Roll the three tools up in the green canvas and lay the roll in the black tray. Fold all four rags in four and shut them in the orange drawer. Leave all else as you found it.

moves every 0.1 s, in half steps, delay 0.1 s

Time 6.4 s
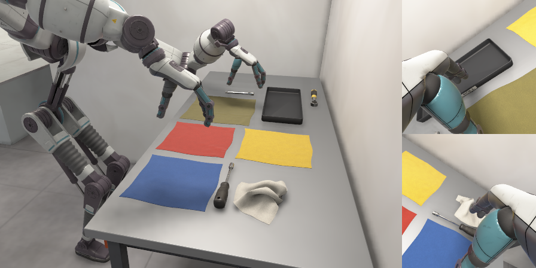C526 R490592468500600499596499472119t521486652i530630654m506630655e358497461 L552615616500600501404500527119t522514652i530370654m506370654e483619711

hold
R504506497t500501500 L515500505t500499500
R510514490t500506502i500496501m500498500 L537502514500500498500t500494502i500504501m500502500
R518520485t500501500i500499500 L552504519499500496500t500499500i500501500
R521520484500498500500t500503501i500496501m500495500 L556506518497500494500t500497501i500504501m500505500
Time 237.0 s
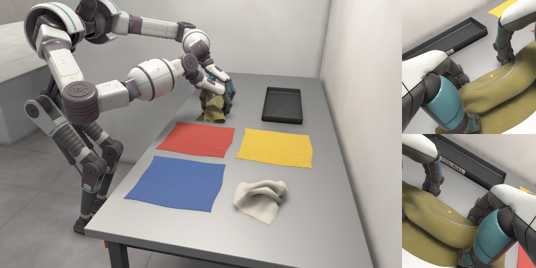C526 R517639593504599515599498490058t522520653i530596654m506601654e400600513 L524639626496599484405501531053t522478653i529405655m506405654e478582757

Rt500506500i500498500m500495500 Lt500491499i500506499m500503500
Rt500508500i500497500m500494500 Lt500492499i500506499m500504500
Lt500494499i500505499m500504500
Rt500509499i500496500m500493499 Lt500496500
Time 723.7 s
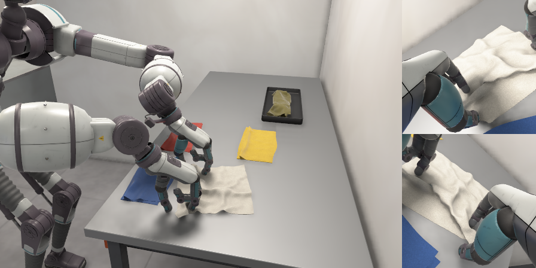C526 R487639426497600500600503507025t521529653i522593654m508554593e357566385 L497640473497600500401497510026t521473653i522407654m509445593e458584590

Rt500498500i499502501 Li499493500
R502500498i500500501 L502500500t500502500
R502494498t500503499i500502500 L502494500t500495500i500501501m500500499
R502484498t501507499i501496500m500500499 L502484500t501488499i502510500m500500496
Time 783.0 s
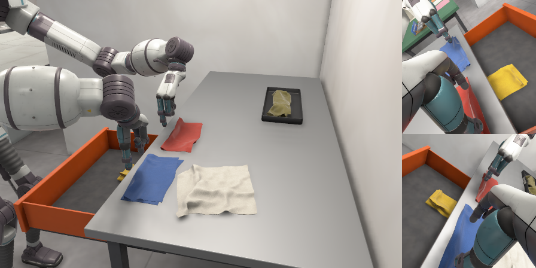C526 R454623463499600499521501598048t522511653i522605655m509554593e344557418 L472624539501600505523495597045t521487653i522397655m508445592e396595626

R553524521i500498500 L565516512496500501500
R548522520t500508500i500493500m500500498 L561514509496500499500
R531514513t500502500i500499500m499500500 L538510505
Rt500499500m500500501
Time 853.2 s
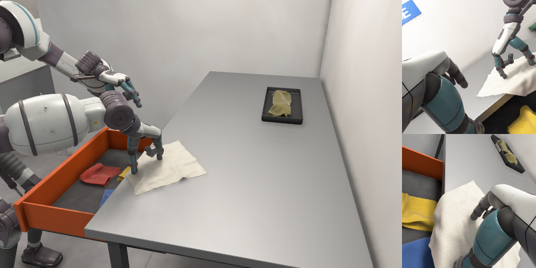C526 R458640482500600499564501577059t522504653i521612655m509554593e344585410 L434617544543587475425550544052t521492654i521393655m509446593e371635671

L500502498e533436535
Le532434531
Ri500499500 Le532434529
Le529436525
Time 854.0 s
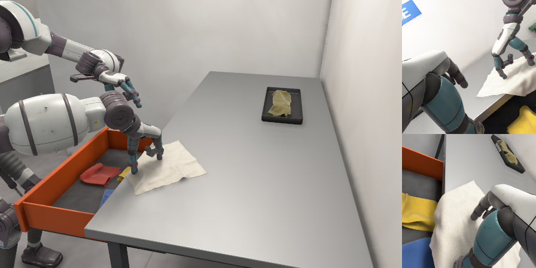C526 R458640482500600499564501577059t522504653i521612654m509554593e344585410 L434617544543586475425550544052t521492654i521393655m509446593e384609682

Ri501499500 Le523442512
Le520442511
Le520442509
Le520442507
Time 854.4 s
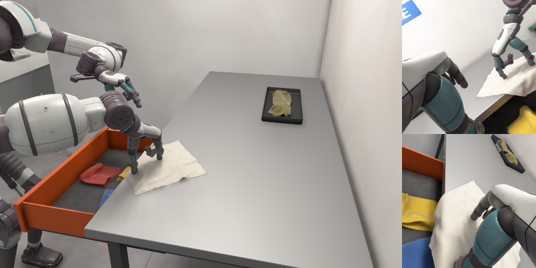C526 R458640482500600499564501577059t522504653i521612654m509554593e344585410 L434617544544586475425550544052t521492654i521393655m509446593e389597685

L500502500e519444505
Le519446503
Le516446501
Le514454499
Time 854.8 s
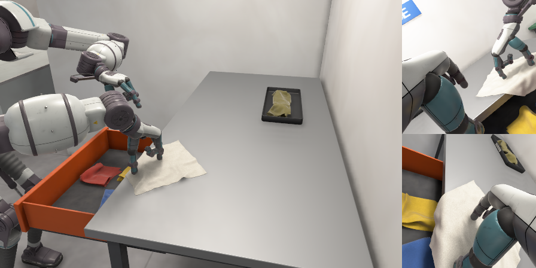C526 R458640482500600499564501577059t522504653i521612654m509554593e344585410 L434617544544586475425550544052t521492654i521393655m509446593e393586686

hold
hold
Ri501498501
hold
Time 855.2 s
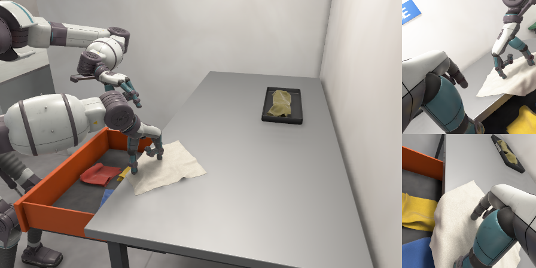C526 R458640482500600499564501577059t522504653i521612654m509554593e344585410 L434617544543587475425550544052t521492654i521393655m509446593e394580686

hold
R500498500 L497504486500500498500t500503500i500497500
R500488500 L493506471497500496500
R502482500i500499500 L491508463497500494500t500504500i500496500e522520465
R502478500i499501500 L493508463497500492500e520520466
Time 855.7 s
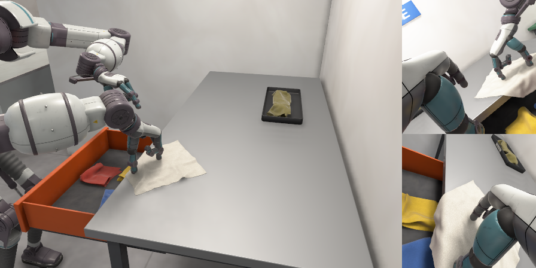C526 R458639482499600498564502577058t522504653i522611655m509554593e344584410 L434617541544586474426551543055t521494654i521390655m509446593e396582683

R502482500 L494510465497500492500t500504500i500496500e518524466
R502488500t500501500i499500500 L494512467497500494500e516526467
R509498496t500502500i500499500 L496512466497500494500t500505500i500496500e516526467
R519498492t500508500i501492500m500500497 L498510466495500495500t500503500e512526467
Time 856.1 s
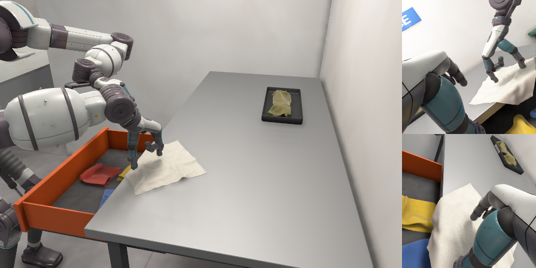C526 R458635482499600498564502577058t522504653i521612655m509554593e345583410 L432619534548583472428556542061t521498654i521386655m509446593e400587676

R528500489t500502500i500500499m499500500 L497512464495500493500t500504500i500496500e512526465
R538500485t500502500i500498500 L498514466497500492500
R545502482t500503500i500497500m500500501 L498514466497500494500t500504500i501496500
R549502479t500509500i501491500m500500497 L500514465497500494500
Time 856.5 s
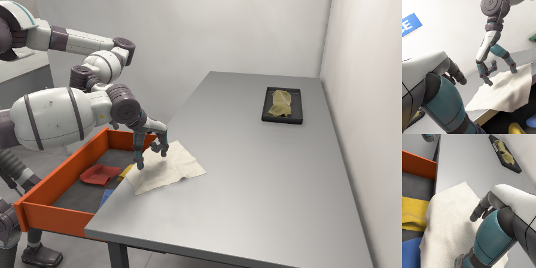C526 R464635480499600498564502577053t522508654i521609655m508554592e348583413 L432621526552580470431560541068t521502654i521381655m509446593e403592669

R549500481t500501500i500499500m500500501 L500514467497500494500t500504500i500496500
R544500484t500502500i500498500m500500501 L500516467497500492500i500498500
R536500487t499499500i499501500e524494518 L502514467495500495500t500502500i500498500e508520468
R524500489e516492511 L502516467497500494500t500502500i500499500e508518468
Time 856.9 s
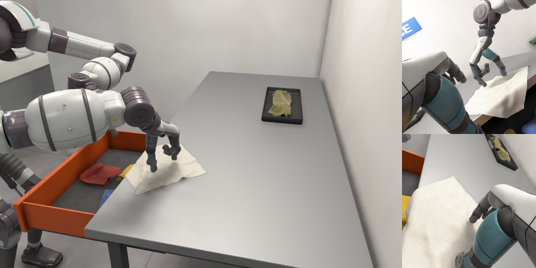C526 R474635476498600498564502577046t522512654i522604655m508554592e355583418 L432624519555577468433564539075t521507653i521377655m509446593e404598662

R515502493 L504516469497500494500i500499500e507518470
R508506497 L504518467t500502500i500498500
R504514499 L506518468497500496500
R504518499 L508518466497500494500
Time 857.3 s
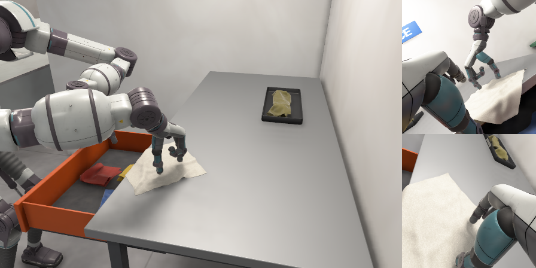C526 R478636475498600498564503577045t521513654i521603655m508554593e358583420 L433628513557575467435566538078t521509653i521376654m509446593e406602655

R504524499 L510520468497500494500i500498500
R502522500 L510520468i500499500e505516471
R500514500 L512522467497500496500t500502500i500499500e505512471
R498512498500500500500 L514522467497500494500e504514469
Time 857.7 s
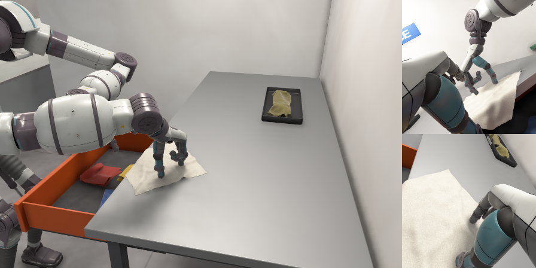C526 R478639475499600498564502577045t521513654i521603655m508554593e358585421 L435631506560572465438569537080t521510653i521373654m509446593e407606649

Rt501500500 L518524466497500494500t500502500
R500510500 L518526466497500496500
L519524468497500496500t500502499i500498499
R500510500i501501500 L519526468497500496500t501500500i500499500
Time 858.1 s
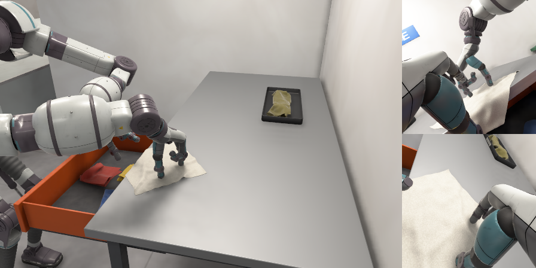C526 R478640475500600499564501577045t521513654i521603655m508554593e357585421 L439636499562570464440572535081t521511652i521373654m509446593e407610642

L521526468497500496500t500502500i500497499e501514471
L521526470497500496500e501512473
Rt500500499 L515516481t500501500
hold
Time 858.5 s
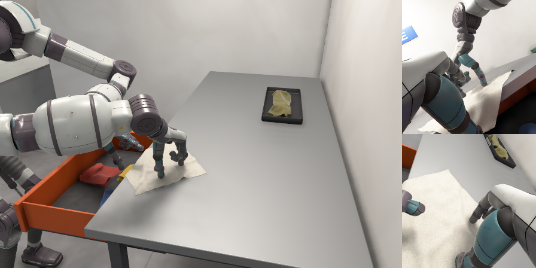C526 R478640475500600499564501577045t522513654i522603655m508554593e357585421 L443641492564567463442574534085t521514652i521371653m509446593e407613636

hold
hold
L509508496
Ri500502500 L519516492
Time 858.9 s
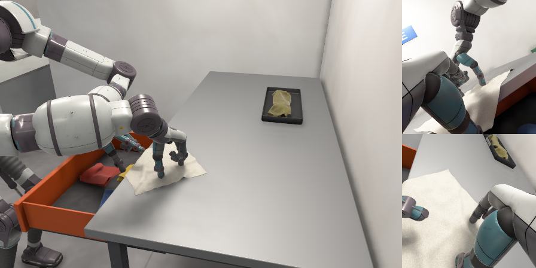C526 R478640475500600499564501577045t522513653i522603654m508554593e357585421 L443642491564567463442574534085t521514652i521371653m509446593e407613635

L525518491
L523518494
L521516494e501498496
Rt500500501 L521514494e503496495
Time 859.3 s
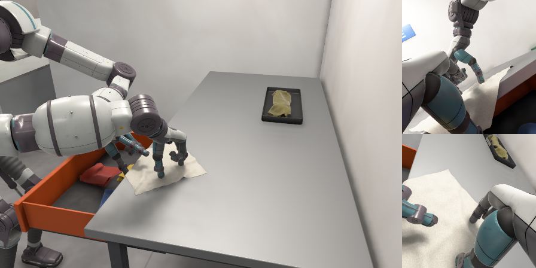C526 R478640475500600499564501577045t522513653i522603654m508554593e357585421 L447645490564567463442574534085t521514652i521371653m509446593e407615634

L521510494e503496495
L519512494e501500496
L519508494e501500496
L519508494e501500496
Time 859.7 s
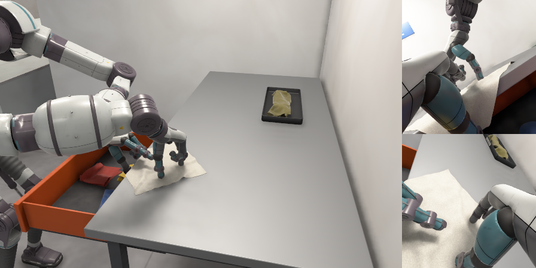C526 R478640475500600499564501577045t522513653i522603654m508554593e357585421 L451647489564567463442574534085t521514652i521371653m509446593e407614633

L517508495e501500496
L515506495e501498496
Ri500502501 L512504498e502498498
L510502498
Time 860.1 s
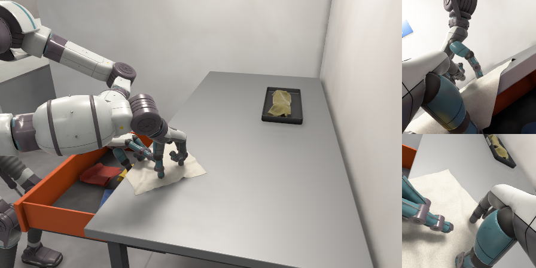C526 R478640475500600499564501577045t522513654i522603654m508554593e357585421 L455649488564567463442574534085t521514652i521371653m509446593e407614631

Rt499500499
Rt500500499i499502500 L502502500t500499500i500501500
Rt500501500i500502500 Lt500497501i500502501m500500499
Rt500505500i500497499m500500499 L498502500t500496501i500501500
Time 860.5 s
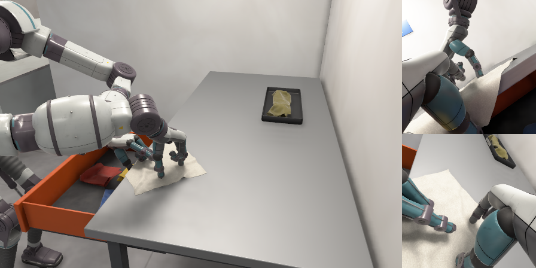C526 R478640475500600499564501577045t521513653i521603655m508554593e357585421 L456649488564567463442574534084t521513652i521372653m509446593e408614631

Rt501507500i501495499m500499496 L494500501i500503501
Rt500505500 L491500504t500496501i500504502
Rm500500496 L489500506m500500501
Rm500501497 L487500504t500498500i500504501
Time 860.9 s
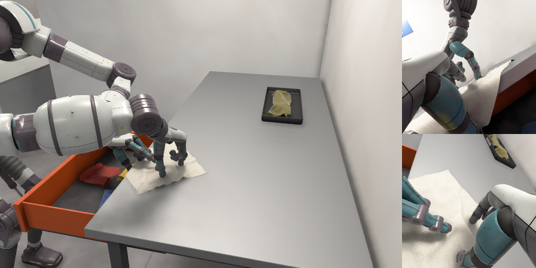C526 R479640475500600499564501577038t522518653i521601654m508553589e357585421 L454649488564567463442574534078t521508653i521375654m509446592e407614632

L487498504i500501500
Rm500500501 L487498504t500495501i500504501m500500498
Ri500498500 L487498504t500499500i500496499m500500499e501498506
Rm500500502 L489498504t500496500i500499499e501496504
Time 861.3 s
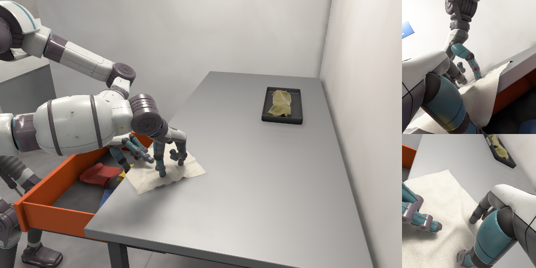C526 R478640475500600499564501577038t521519653i522601654m508554587e357585421 L451648489564567463442574534070t522505654i522383656m509446592e407615633

Rm500500502 L491498504i500499498m500500501e501498504
L491498504t500497500i500502499e499500504
Rt500499500m500500502 L489498504t500496500i500504499e499502504
L491496504i500502499e499500504
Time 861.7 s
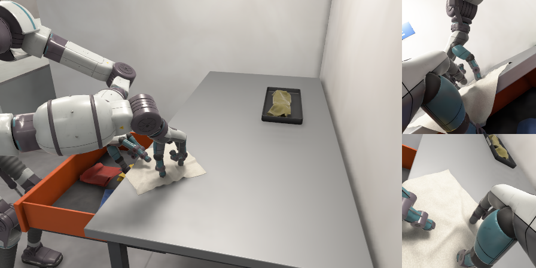C526 R478640475500600499564501577038t521519653i521601654m508554590e357585421 L449647490564567463442574534067t522502654i522383655m509446593e407615634

L491496504t500497500i500503500e499500504
L492496501t500497500i500504500e501498504
L492496501t500497500i500505500
L492496503t500497500
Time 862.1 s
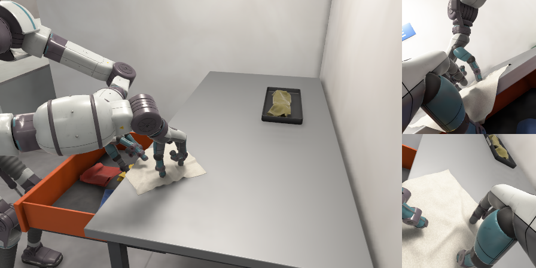C526 R478640475500600499564501577038t521518653i521601654m508554591e357585421 L447646491564567463442574534060t522497654i522388655m509446593e406615635

L492494503t500497500i500504500
L492496503t500496500i500505500
L492496501t500493500
L494496501t500496500i500504500
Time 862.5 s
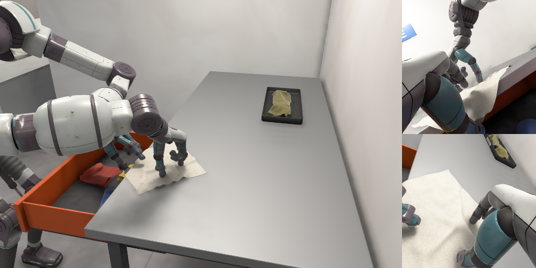C526 R478640475500600499564501577039t521518653i521601654m508554591e357585421 L445645492564567463442574534053t522493654i522394655m509446593e406615635

L494494503t500495500i500505500
L494494503t500496500
L494494503t500493500i500505500
Rm500500501 L494494503t500496500i500505500
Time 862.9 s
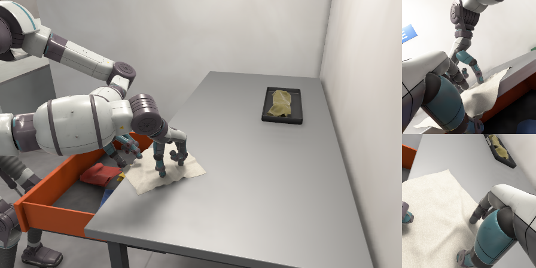C526 R478640475500600499564501577039t521518653i521601654m508554591e357585421 L444644492564567463442574534044t522487654i522399655m509446593e406615636

L494496503t500497500i500505500
L496496503t500496500i500505500
L498498500t500493500i500505500
L498498500t500496500i500505500
